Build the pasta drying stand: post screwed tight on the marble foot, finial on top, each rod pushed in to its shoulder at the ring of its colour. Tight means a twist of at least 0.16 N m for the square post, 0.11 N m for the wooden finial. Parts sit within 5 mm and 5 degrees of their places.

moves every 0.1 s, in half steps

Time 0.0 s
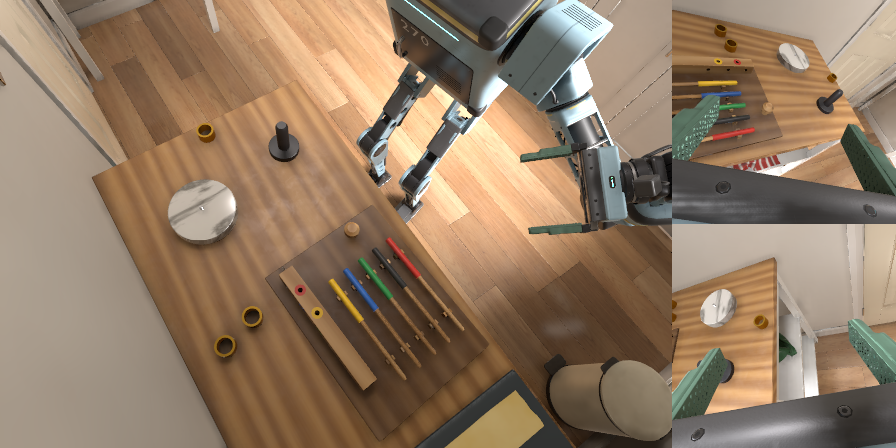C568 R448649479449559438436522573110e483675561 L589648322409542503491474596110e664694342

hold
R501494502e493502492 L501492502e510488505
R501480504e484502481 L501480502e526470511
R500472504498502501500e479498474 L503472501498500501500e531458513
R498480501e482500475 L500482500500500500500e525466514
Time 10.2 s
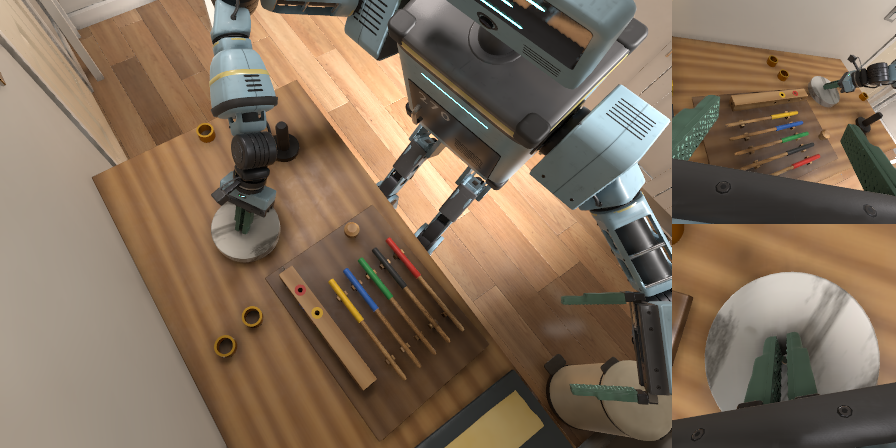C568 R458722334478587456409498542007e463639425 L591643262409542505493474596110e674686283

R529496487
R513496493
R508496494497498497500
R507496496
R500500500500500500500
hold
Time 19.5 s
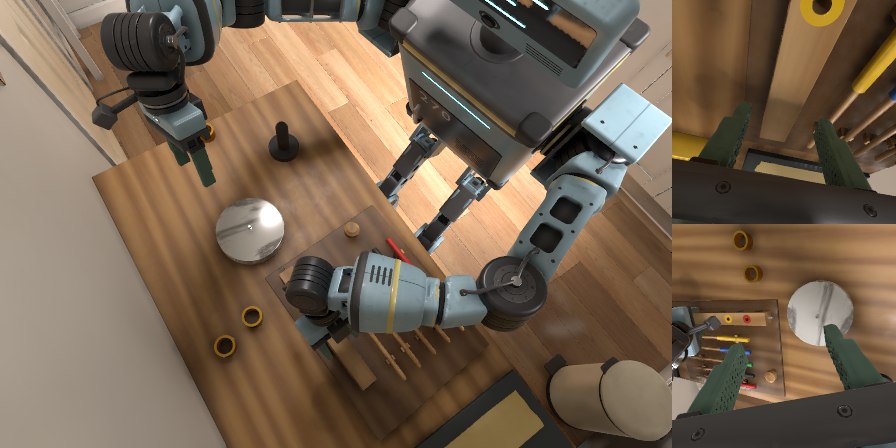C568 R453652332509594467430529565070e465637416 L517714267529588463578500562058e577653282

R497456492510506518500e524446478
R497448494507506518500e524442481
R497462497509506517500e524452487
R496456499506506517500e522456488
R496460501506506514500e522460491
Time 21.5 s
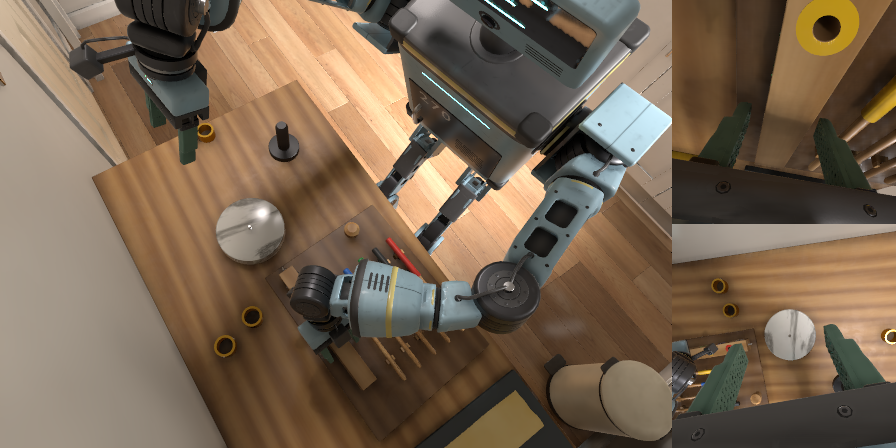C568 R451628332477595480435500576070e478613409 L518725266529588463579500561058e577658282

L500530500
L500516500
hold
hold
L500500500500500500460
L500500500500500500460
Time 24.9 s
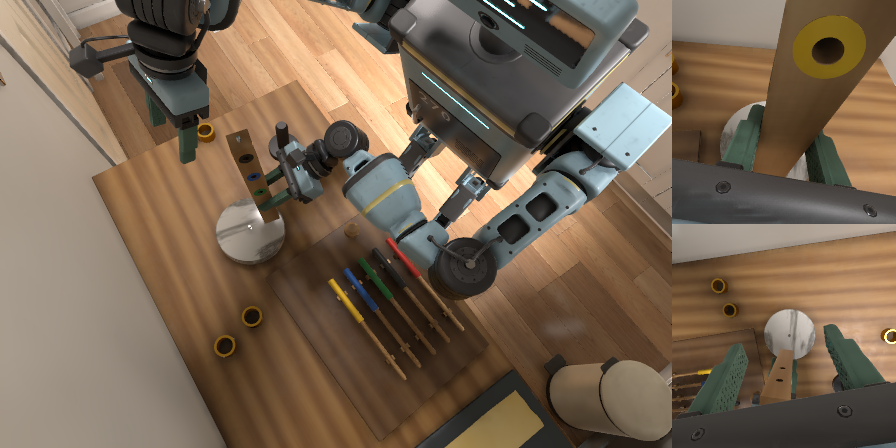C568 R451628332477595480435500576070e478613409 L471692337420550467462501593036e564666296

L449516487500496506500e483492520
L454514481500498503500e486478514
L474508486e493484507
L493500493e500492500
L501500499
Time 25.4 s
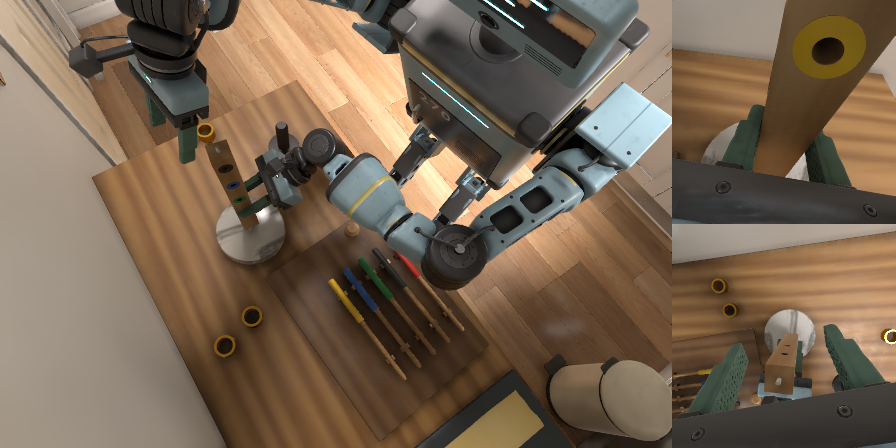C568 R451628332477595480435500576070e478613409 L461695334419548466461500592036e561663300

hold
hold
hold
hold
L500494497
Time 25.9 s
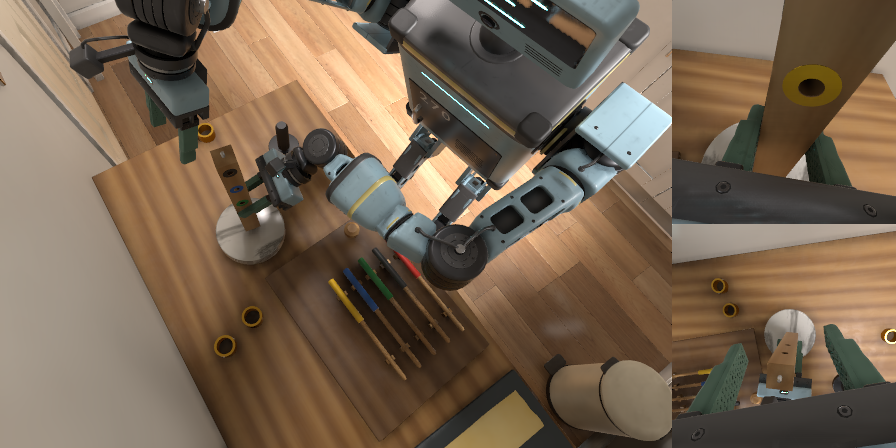C568 R451628332477595480435500576070e478613409 L462695334419547465461500592036e561663300

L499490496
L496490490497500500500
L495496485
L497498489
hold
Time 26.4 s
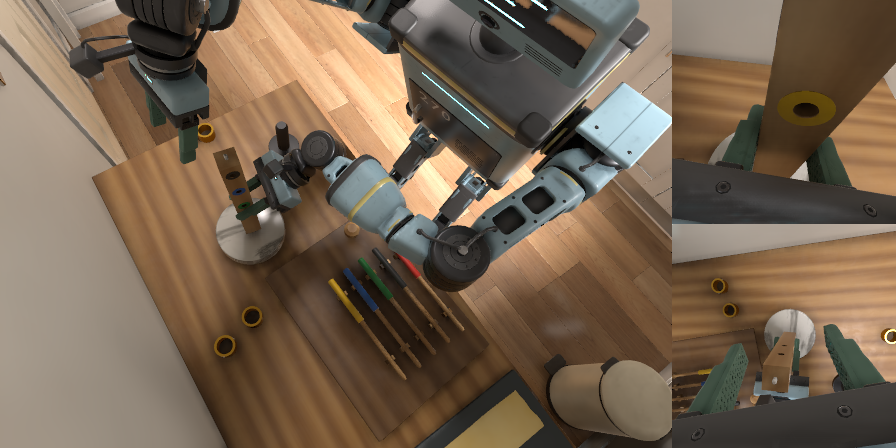C568 R451628332477595480435500576070e478613409 L461693332419547465461500592036e562663299

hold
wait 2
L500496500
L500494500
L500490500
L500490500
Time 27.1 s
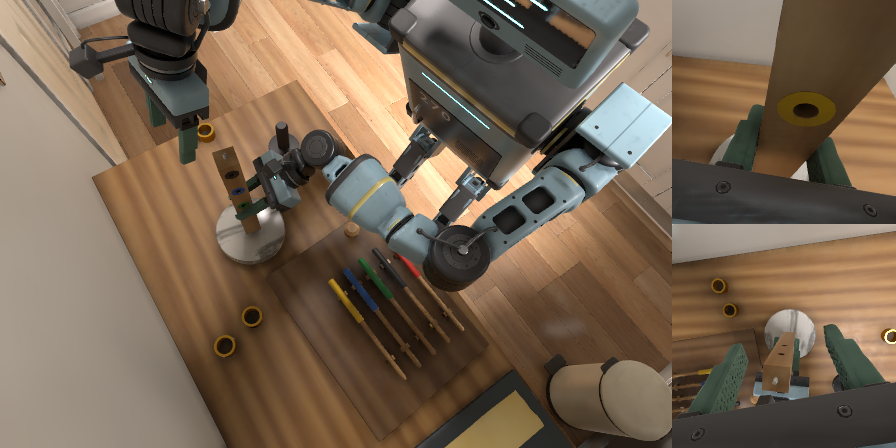C568 R451628332477595480435500576070e478613409 L461692332419547465461501592036e561662299

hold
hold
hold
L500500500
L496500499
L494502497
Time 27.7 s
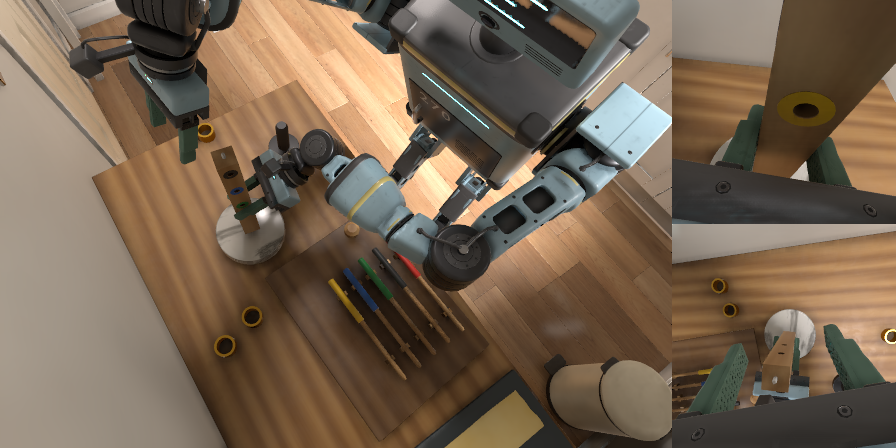C568 R451628332477595480435500576070e478613409 L460692332419547465461501592036e561662299

L494502497
L496502499
L497504500
L500508500
L500508500
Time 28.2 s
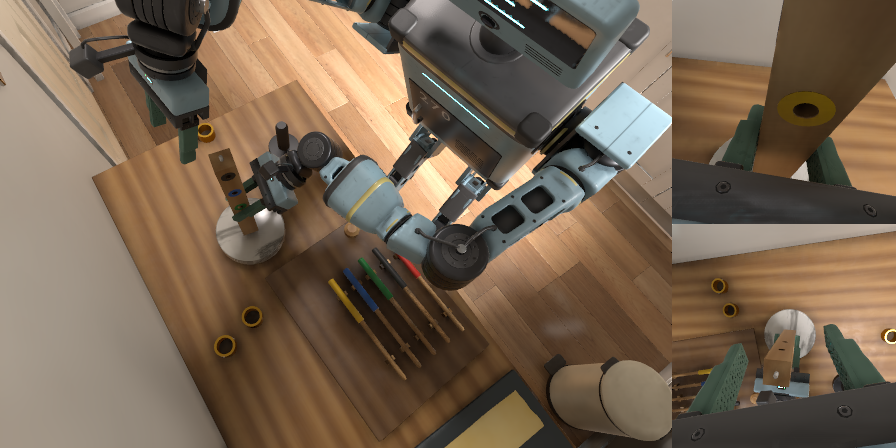C568 R451628332477595480435500576070e478613409 L459693332419547465461501592036e561663300

L501508499
L500508500
L500508500
L500508500
L500510500
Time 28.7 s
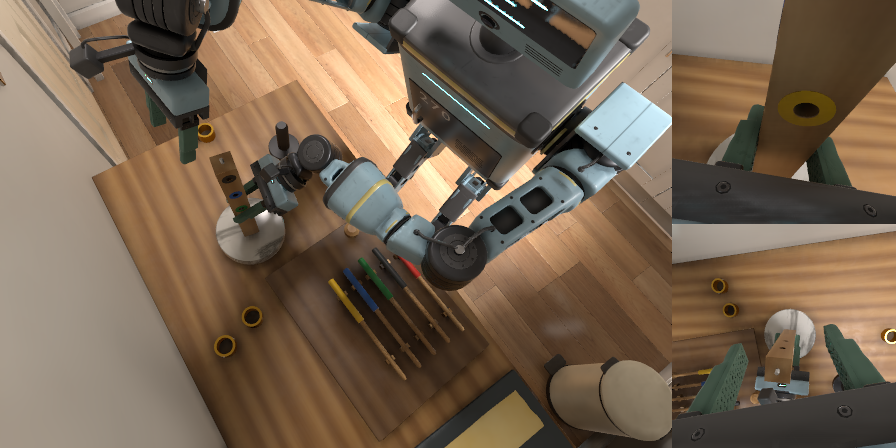C568 R451628332477595480435500576070e478613409 L459696332419547465461501592036e561664300

L501510499
L499512499
L499500499500500500500
hold
hold
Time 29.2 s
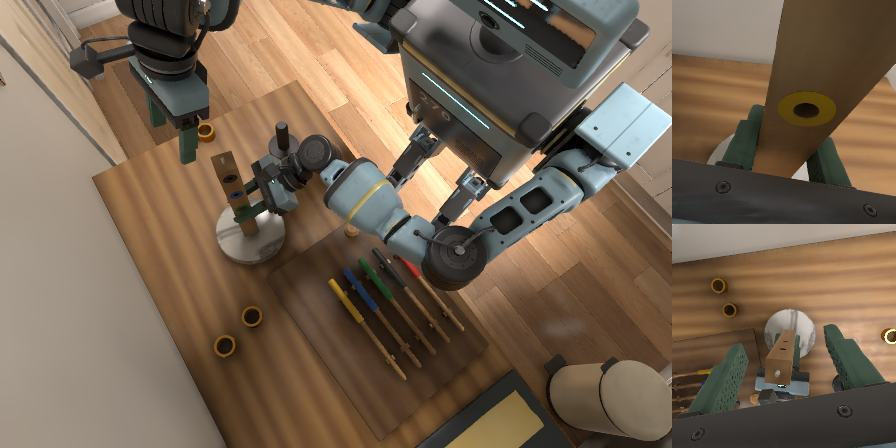C568 R451628332477595480435500576070e478614409 L459696332419547465461501592036e561664300

hold
hold
hold
R503502500501482499500
R507506498503462497500 L500500497
R511510500503442497500
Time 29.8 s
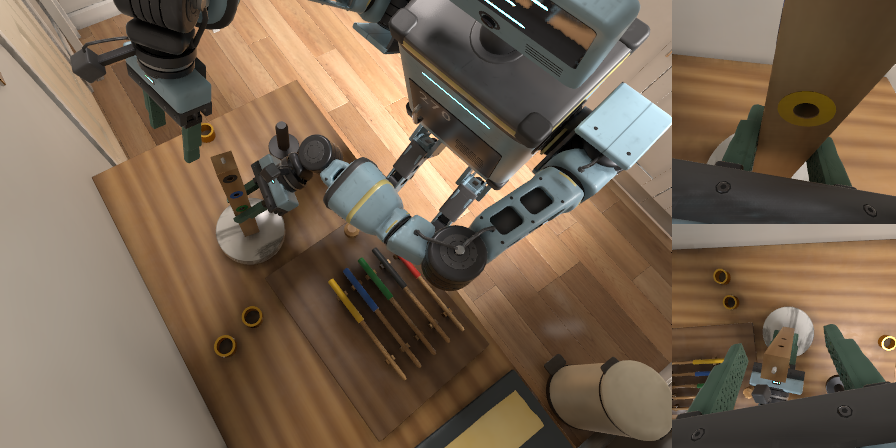C568 R452628332481596478426500567070e477614410 L459696332419547465461501592036e561664300

R514512500503426497500
R516514501506418497500
R517516502507416498497
R520518502508414500500
R521520504510416501500
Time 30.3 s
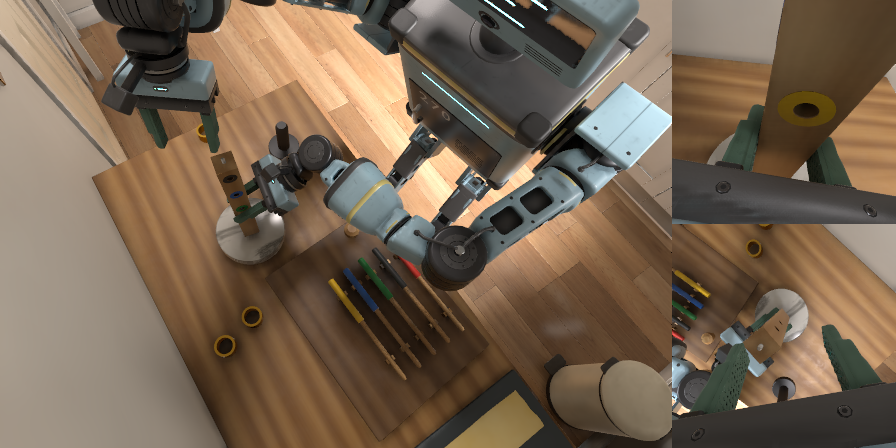C568 R456632332500597477400500498067e475619409 L459696332419547465461501592036e561664300

R521522504511416503500e510500481
R520522505513416504500e514494483
R519522507510416507500e511488488
R520522505509416508497e510488493
R517520505506416508500e508486497
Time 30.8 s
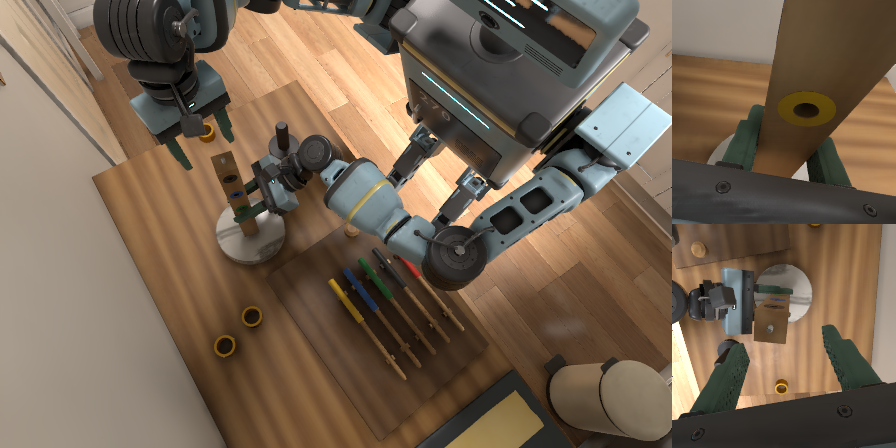C568 R461639334508599492431500428064e477618405 L459696332419547465461501592036e561664300

R514518505504416507500e506490497
R510516504503416508500e504492501
R510516501502416507500e501498501
R509510503499416507500e496500504
R507510501497418506500 L500502497501500499524
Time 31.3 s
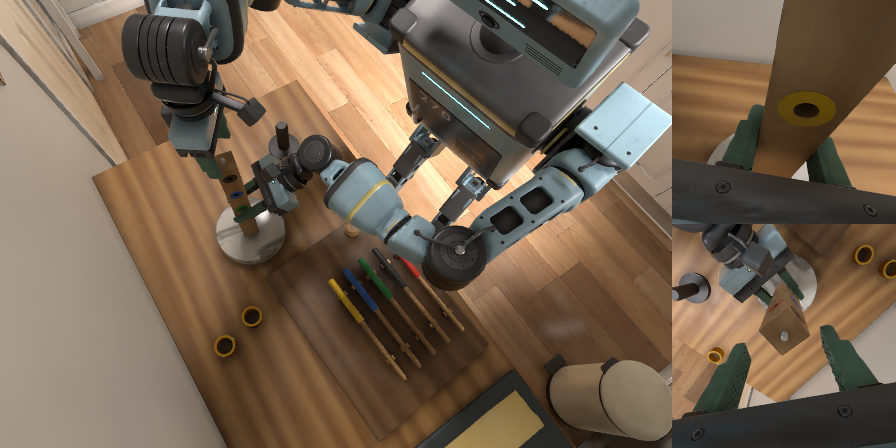C568 R464643335503600500503500400064e478616406 L459696332419547465461501592036e561664300

R504508501499434504500
R504510499500452503500e499500504 L503498500
R503522500499474501500e496496513 L519486510
R501536501e490504516 L537472516
R501548501 L554462524
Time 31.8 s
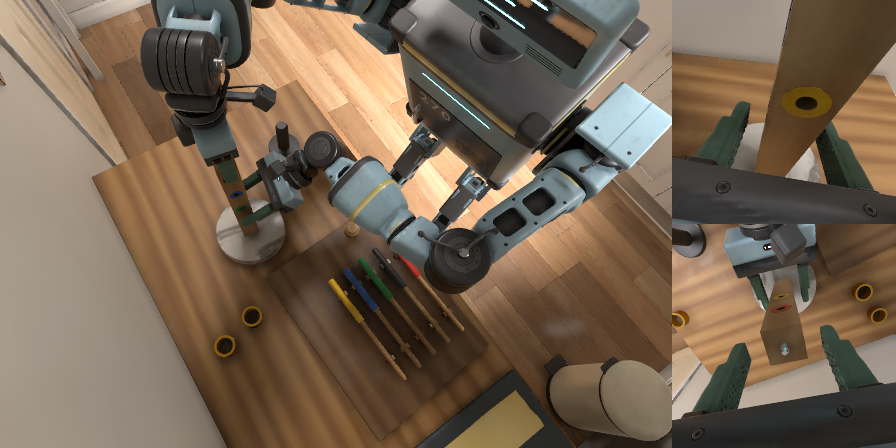C568 R465648335500600500540500408064e476617408 L463693333419547465461501592060e562663298

R500550500 L563456527
R500548500 L554462522
R500540500 L540472516
R500524500500500500500 L521484509
L507494504
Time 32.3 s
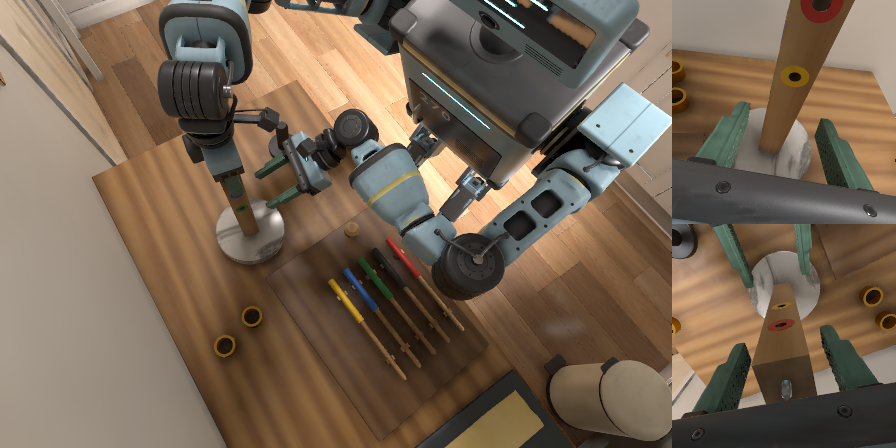C568 R465659335500600500539500408064e473622410 L476684338419547466461500592060e565659294

hold
hold
R500500500500500500460
R500500500500500500460
R500500500500500500460
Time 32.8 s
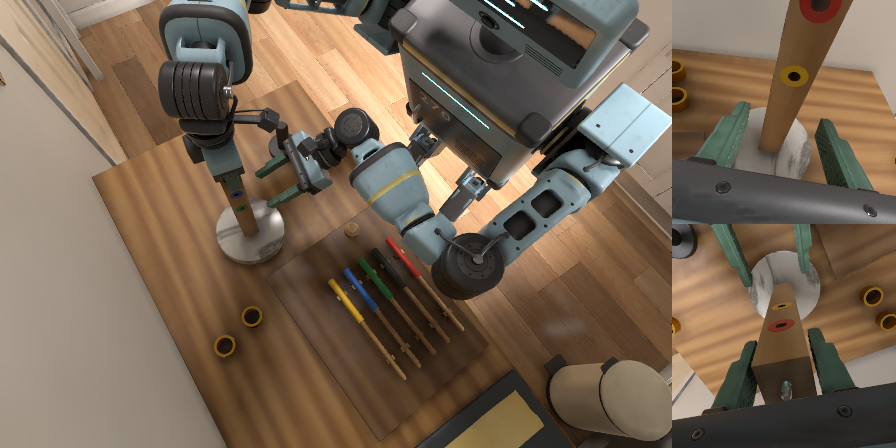C568 R465659335500600500539500408037e473622410 L476684338419547465461500592060e565659295

R500500500500500500460
R500500500500500500490
R500500500500500500490
R500500500500506500490
R500500500500534500500
R500500500500564500500
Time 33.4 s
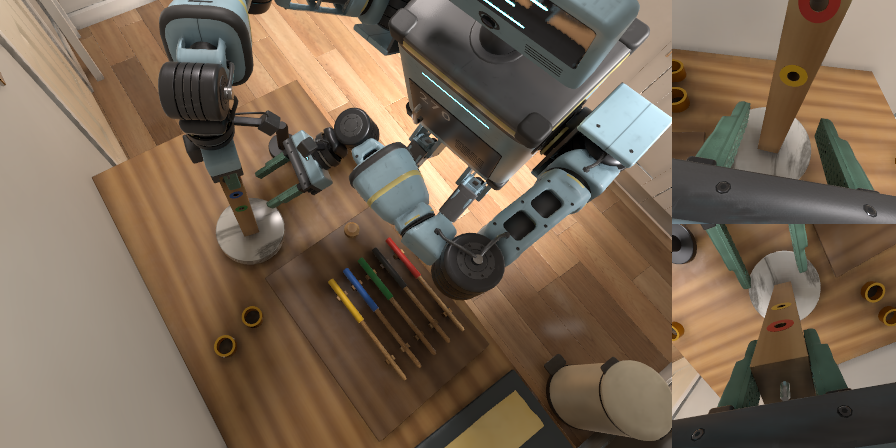C568 R465659335500600500530500404036e473621410 L476684338419547465461500592060e565659295

R500500500501578501500
R500500503503580500500
R500500503503580500500
R500500503503580500500
R500500503501580499500
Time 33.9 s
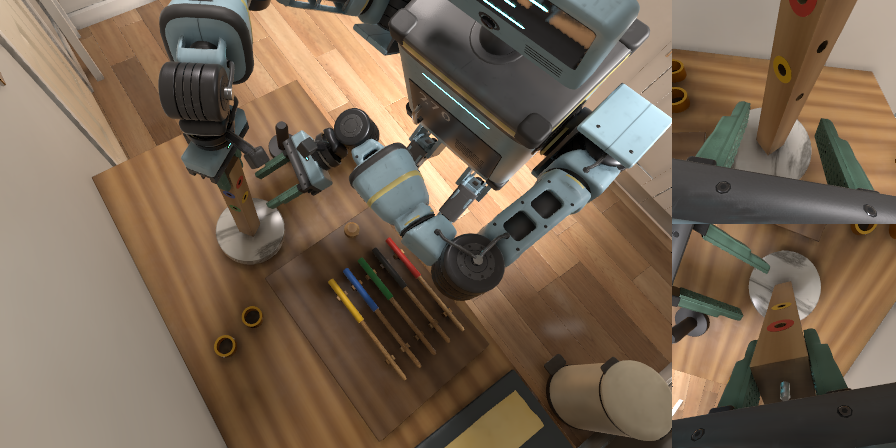C568 R465659334500600499457499410036e474620411 L476684338419547465461500592060e565659295

R503500503501580499500
R503500503501580499500
R501500501501580499500
R501500501503580500500
R503500503503580500500
